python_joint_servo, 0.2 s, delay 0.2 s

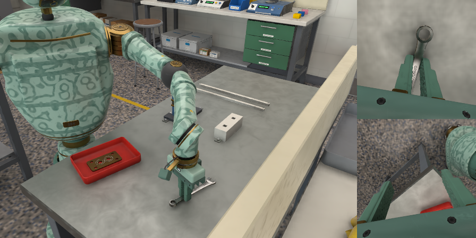R joints 121 53 -99 112 -112 114 -72, 451 -244 211, 0 0 -100, -100 -4 0, 74. L joints 88 27 -86 47 113 -99 -23, 643 281 15, 0 0 -100, -96 -28 0, 12. Torso joints 292. Base. Camera 1195 45 629, -80 31 -51, 36 93 0
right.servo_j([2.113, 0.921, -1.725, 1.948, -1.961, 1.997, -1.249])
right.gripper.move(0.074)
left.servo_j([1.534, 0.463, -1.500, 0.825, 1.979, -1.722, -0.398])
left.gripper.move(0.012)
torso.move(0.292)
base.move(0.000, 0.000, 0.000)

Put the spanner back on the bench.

left.servo_j([1.529, 0.459, -1.499, 0.814, 1.973, -1.714, -0.407])
left.gripper.move(0.000)
